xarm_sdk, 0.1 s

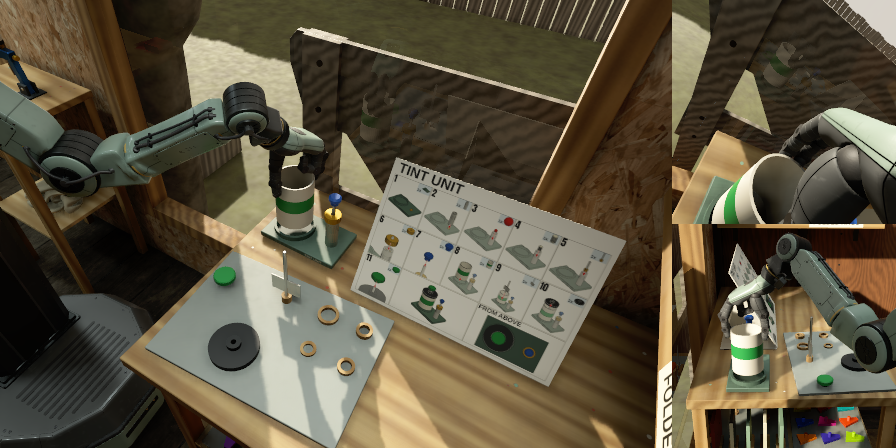R 643 380 158, 0 1 -100, 35 94 1, 81, tips 20 2 149, 30 101 150, 8 101 150, -14 51 67. Camera 1011 -292 770, -26 67 -70, 91 41 5
arm.set_servo_cartesian([642.6, 379.9, 157.7, 179.2, -0.1, 159.5])
arm.set_gripper_position(594)
arm.move_thumb(19.6, 1.6, 149.0)
arm.move_index(30.5, 101.5, 150.3)
arm.move_middle(8.0, 101.1, 149.8)
arm.move_ring(-13.6, 51.4, 67.2)

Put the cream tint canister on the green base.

arm.set_servo_cartesian([643.0, 379.1, 148.5, 179.2, -0.1, 160.0])
arm.set_gripper_position(487)
arm.move_thumb(20.3, 19.1, 149.4)
arm.move_index(29.7, 93.2, 150.2)
arm.move_middle(8.0, 91.9, 148.6)
arm.move_ring(-13.6, 51.4, 67.1)
